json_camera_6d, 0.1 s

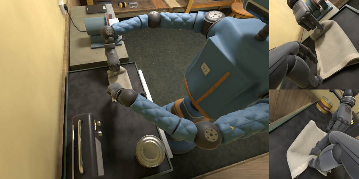R -115 -123 814, -4 56 83, 25 81 -54, 0, tips 15 38 124, 24 56 125, 6 45 64, -14 43 57. L -104 37 714, -23 48 84, 49 81 -33, 19, tips 17 -22 123, 26 -71 125, 6 -44 75, -13 -40 67. Camera 670, 4 -54 -84
{"right": {"position": [-0.115, -0.123, 0.814], "rotation": [0.969, -0.184, 0.166, 0.245, 0.808, -0.536], "gripper": 0.000, "thumb": [0.015, 0.038, 0.124], "index": [0.024, 0.056, 0.125], "middle": [0.006, 0.045, 0.064], "ring": [-0.014, 0.043, 0.057]}, "left": {"position": [-0.104, 0.037, 0.714], "rotation": [0.844, -0.334, 0.420, 0.485, 0.809, -0.331], "gripper": 0.019, "thumb": [0.017, -0.022, 0.123], "index": [0.026, -0.071, 0.125], "middle": [0.006, -0.044, 0.075], "ring": [-0.013, -0.040, 0.067]}}

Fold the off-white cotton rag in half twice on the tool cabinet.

{"right": {"position": [-0.115, -0.123, 0.814], "rotation": [0.969, -0.184, 0.167, 0.246, 0.807, -0.536], "gripper": 0.000, "thumb": [0.018, 0.054, 0.119], "index": [0.023, 0.041, 0.119], "middle": [0.006, 0.045, 0.064], "ring": [-0.013, 0.043, 0.056]}, "left": {"position": [-0.103, 0.041, 0.720], "rotation": [0.845, -0.336, 0.417, 0.486, 0.807, -0.336], "gripper": 0.019, "thumb": [0.017, -0.022, 0.123], "index": [0.026, -0.072, 0.125], "middle": [0.006, -0.044, 0.076], "ring": [-0.013, -0.040, 0.067]}}
